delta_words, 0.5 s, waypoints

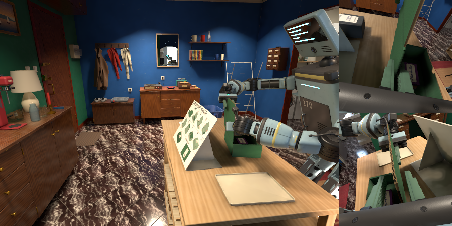R 373 284 1118, -12 38 -92, -99 0 13, 36. L 355 364 972, 12 38 92, 99 -1 -13, 7. Base. Camera 1351, 0 28 96, 100 1 0

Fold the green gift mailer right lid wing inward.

R left 10 down 11 away 98 close 27 L right 0 tipaway 0 close 7 B500500500
